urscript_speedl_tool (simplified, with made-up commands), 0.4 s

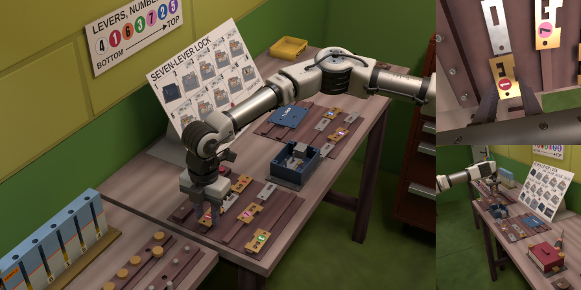R -57 860 892, 1 100 0, 86 -1 -51, 33. Base. Camera 882, -2 59 81, 100 4 0

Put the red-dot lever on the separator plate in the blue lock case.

speedl(in_tool([0.111, 0.038, -0.120, 0.00, 0.00, 0.02]), a=5)
rq_move(255)
set_base([0.000, 0.000, 0.000])
